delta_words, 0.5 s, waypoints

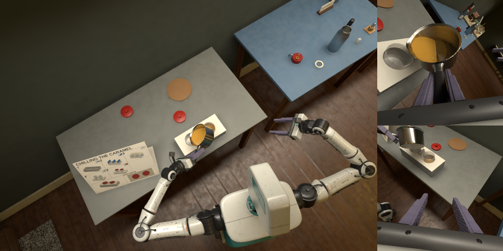R 366 1366 453, -61 75 27, 41 0 91, 64. L -47 1449 344, 63 50 59, 67 -73 -10, 27. Base. Camera 1630, -8 94 33, 100 8 0

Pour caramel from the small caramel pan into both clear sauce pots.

R right 0 tipaway 0 L right 1 up 2 tipaway 1 tipright 2 close 27 B500500500
